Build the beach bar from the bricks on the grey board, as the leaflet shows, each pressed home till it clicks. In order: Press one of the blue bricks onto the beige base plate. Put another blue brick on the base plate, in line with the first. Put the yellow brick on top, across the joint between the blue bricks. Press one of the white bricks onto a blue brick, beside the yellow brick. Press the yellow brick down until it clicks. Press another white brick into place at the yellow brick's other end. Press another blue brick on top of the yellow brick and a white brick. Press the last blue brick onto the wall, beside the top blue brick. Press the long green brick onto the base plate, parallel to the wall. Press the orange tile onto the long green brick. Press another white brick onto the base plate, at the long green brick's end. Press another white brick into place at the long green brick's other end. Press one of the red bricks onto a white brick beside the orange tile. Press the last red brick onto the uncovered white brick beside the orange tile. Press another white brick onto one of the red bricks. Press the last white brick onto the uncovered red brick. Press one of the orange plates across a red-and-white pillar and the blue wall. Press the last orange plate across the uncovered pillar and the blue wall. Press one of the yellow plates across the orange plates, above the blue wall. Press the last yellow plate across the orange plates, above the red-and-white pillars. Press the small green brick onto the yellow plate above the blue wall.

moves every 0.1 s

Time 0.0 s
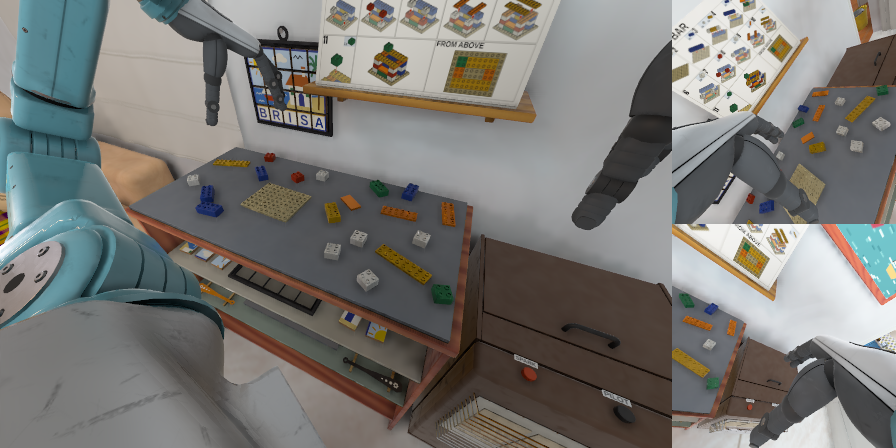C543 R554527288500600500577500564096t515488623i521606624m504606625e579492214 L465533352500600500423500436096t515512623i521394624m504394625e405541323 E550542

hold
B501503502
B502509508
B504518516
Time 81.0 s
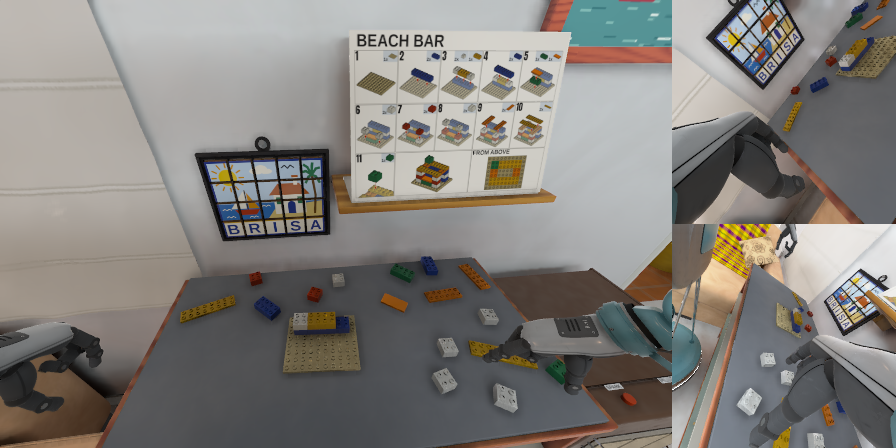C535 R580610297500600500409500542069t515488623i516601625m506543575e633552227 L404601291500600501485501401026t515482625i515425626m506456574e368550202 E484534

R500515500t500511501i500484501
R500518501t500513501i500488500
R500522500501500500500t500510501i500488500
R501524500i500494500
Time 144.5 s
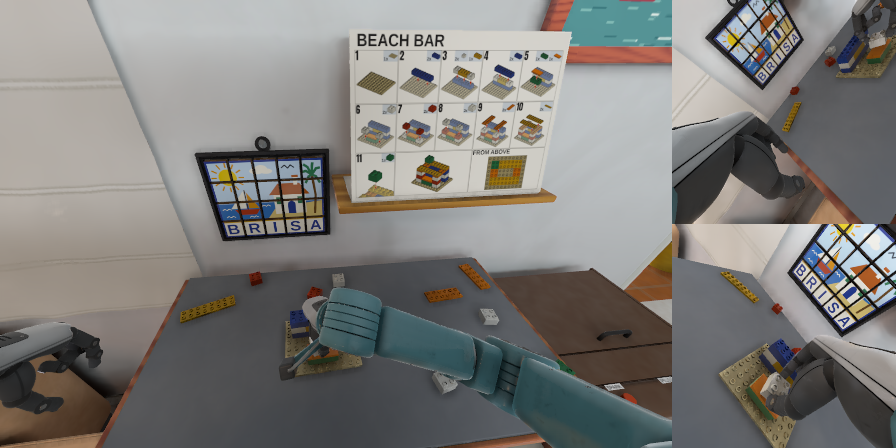C535 R489618316499600499469501595015t515525624i515566625m507545563e568601292 L404601291500600500485500401026t515482624i515425625m506456574e368548202 E484534

R461510496501521500500
R476518498501512499500
R489522499500505500500
R497520499
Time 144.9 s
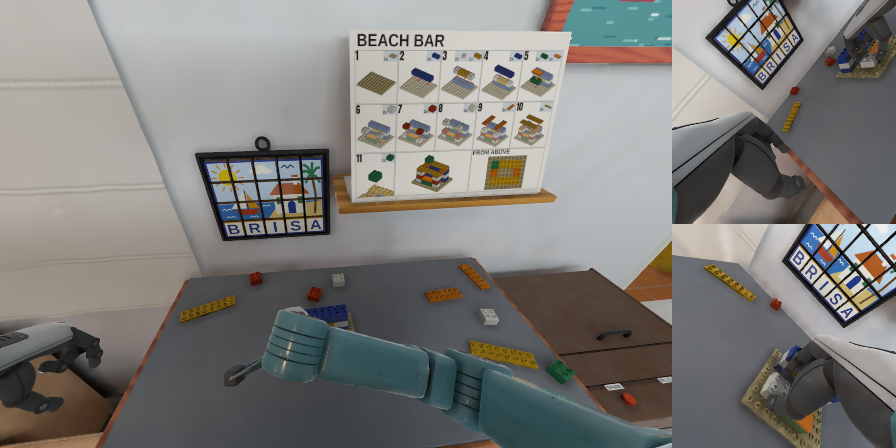C535 R480625315500600500484500599015t515525624i515566625m507545563e552604289 L404601291500600500485500401026t515482624i515425625m506456574e368548202 E484534

R500514500
R500507500500500500500
R501503500
R500501500
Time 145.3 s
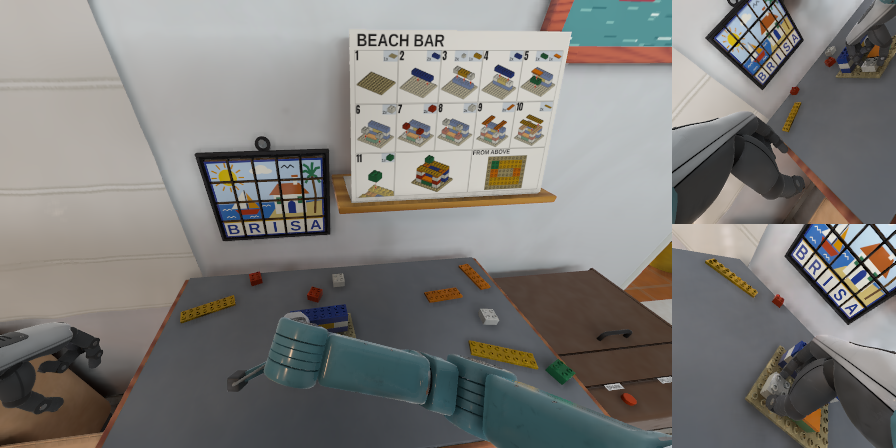C535 R481628315500600500485500599015t515525624i515566625m507545563e553605288 L404601291500600500485500401026t515482624i515425625m506456574e368548202 E484534

hold
hold
R502500501e503498503
R503501503
R503501503
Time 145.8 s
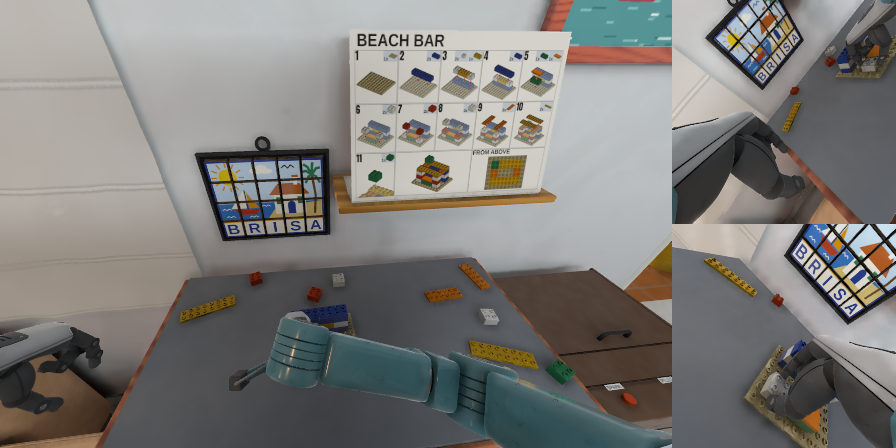C535 R481628315500600500484500599015t515525624i515566625m507545563e554605288 L404601291500600500485500401026t515482624i515425625m506456574e368548202 E484534

R502500502
hold
R501501500
R500502500
